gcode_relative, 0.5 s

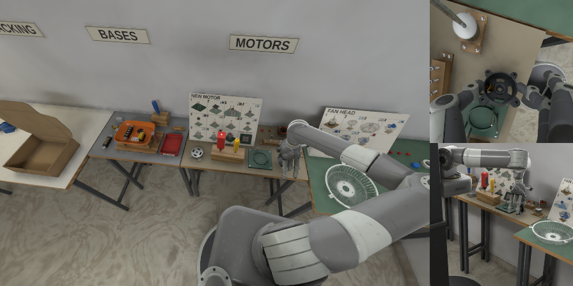R 541 -93 58, 3 -12 -99, -94 -34 1, 66, tips 0 -48 176, 30 95 176, 0 41 178, -30 98 176. Base. Camera 9 175 908, 54 14 -83, 26 -97 0

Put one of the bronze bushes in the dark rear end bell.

G91 G1 X-0.8 Y-4.0 Z-4.1 A12.3 B4.9 C-10.3 S50.7
